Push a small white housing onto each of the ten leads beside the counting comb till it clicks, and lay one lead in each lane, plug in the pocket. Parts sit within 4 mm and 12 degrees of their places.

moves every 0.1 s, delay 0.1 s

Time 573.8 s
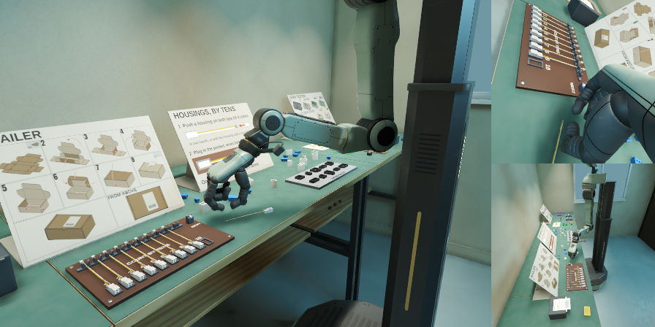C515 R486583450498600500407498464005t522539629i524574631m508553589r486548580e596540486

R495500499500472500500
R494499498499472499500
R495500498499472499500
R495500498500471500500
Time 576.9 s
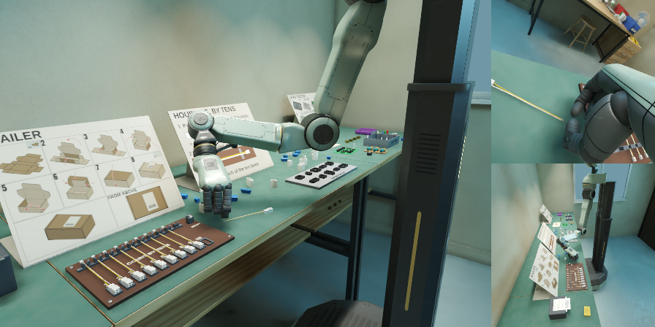C515 R483587448500600498530498405000t522543629i524570631m508552590r486548580e553537481

R511509503501500499500
R507510502
R504512501
R502509500
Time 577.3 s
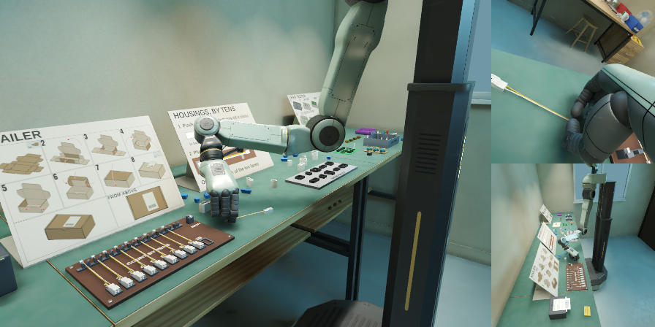C515 R487591449501600499530498405000t522543629i524570631m508552590r486548580e557538481

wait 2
R500503501500500500500t500502501i500498501
Rt500504500i500496501
Rt500504500
Rt500504500i500496501
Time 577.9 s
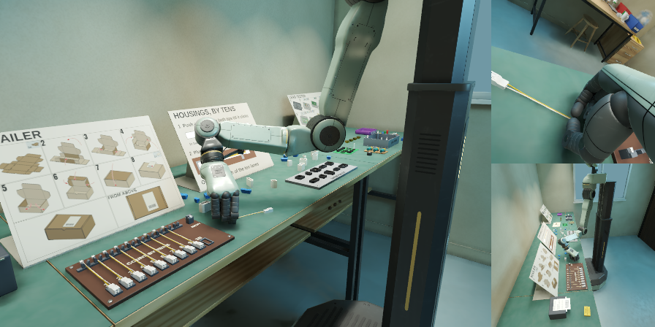C515 R487592449501600499530498405000t522546628i525567630m508552590r486548580e558538482

Ri500496501
Rt500502499i500498499m500500499r500500499
Rt501507496i501493497m500500496r500500496
Rt502511493i502490494
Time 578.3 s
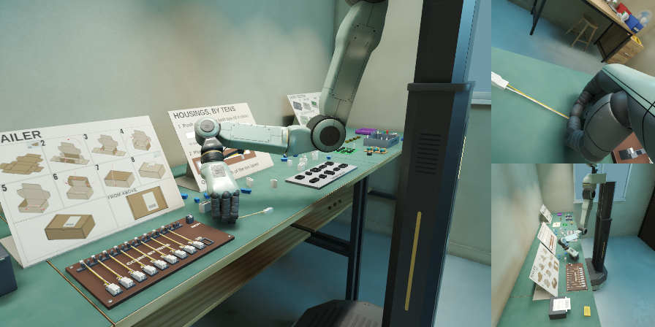C515 R487592449501600498530498405000t522548629i525565630m508552589r486548580e558538482

Rt502510495i502491496m500500496r500500496
Rt501510495i502491495m500500496r500500497
Rm500500496r500500497
Ri501490495m500500496r500501497
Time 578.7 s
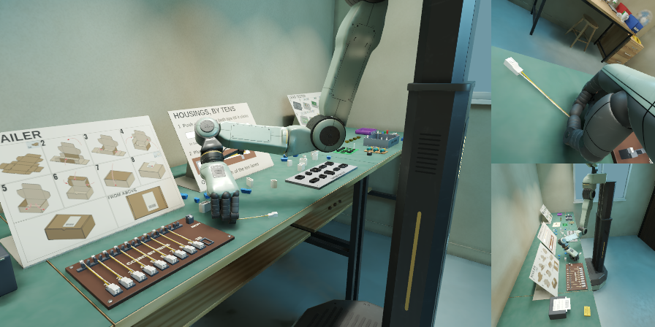C515 R487592449501600498530498405000t523550628i526564630m508552584r486549575e558538482

hold
Rm500500496r500501497
R500503500
R500498500m500501497r500501497
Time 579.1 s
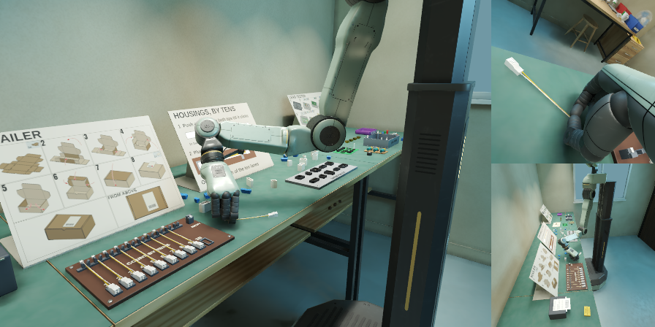C515 R487592449501600498530498405000t523550628i525564630m508552579r486550571e558538482

R500485500
R496474499499504500500
R487474497499514500500m500501499r500501499
R479481495498523500500
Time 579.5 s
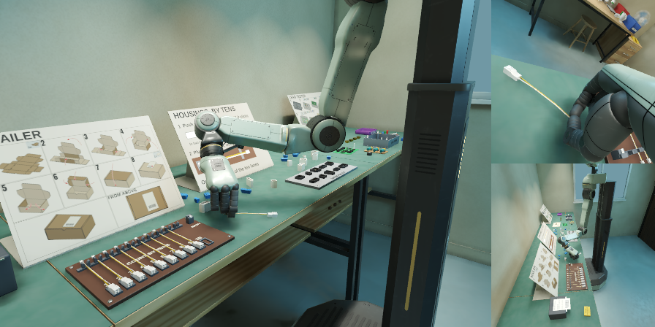C515 R486586449501600498528498404000t523549628i525564630m508553577r486551568e558538482

R476488495497527500500
R475494495497529501500
R475496494497529501500
R475496494497528501500
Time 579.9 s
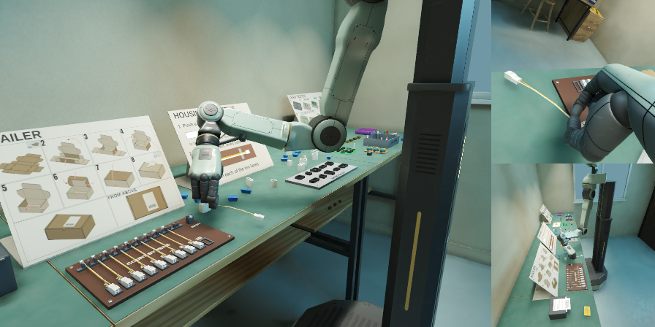C515 R476580447499600495489495401000t523549628i525564630m508554576r486551568e559538482

R476497494498528502500
R477497495498527503500
R481498496498522503500
R488498497499515502500
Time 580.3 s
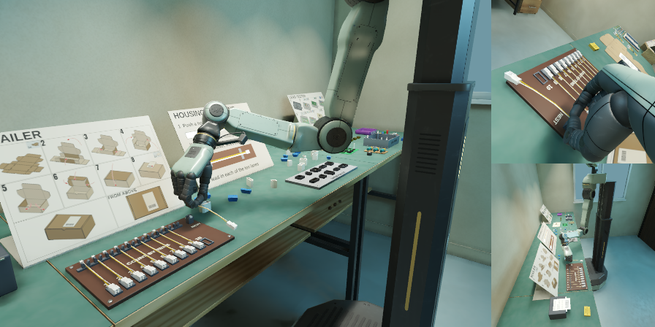C515 R465578445495600492449491414000t523549628i525564630m508554576r486551568e563539482

R494499498
R498500500500502501500
hold
hold
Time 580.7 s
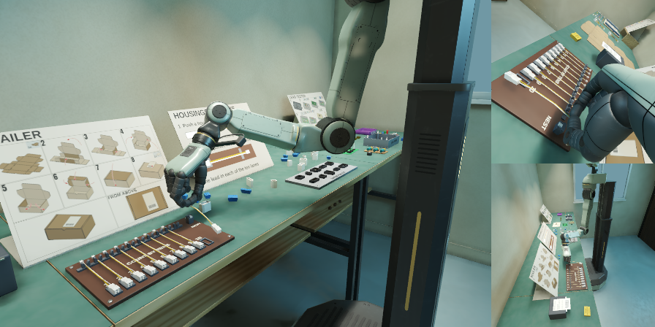C515 R461578444493599492438490422000t523549628i525564630m508554576r486551568e565539481

R505505496499497501500
R509510492497494502500
R511513491497492503500
R511513491497492502500
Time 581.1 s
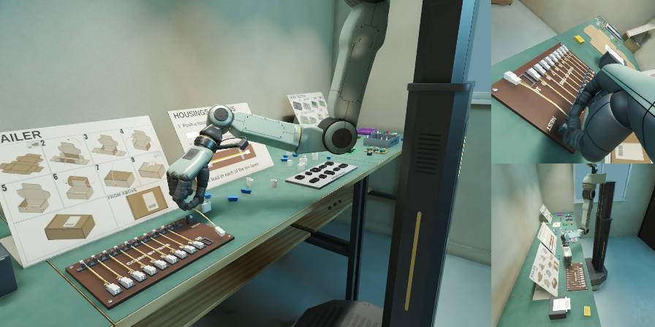C515 R463580442492599490442487420000t523549628i525564630m508554576r486551568e566540481

R508512494497495501500
R503510497498497501500
R500506500
R499502502
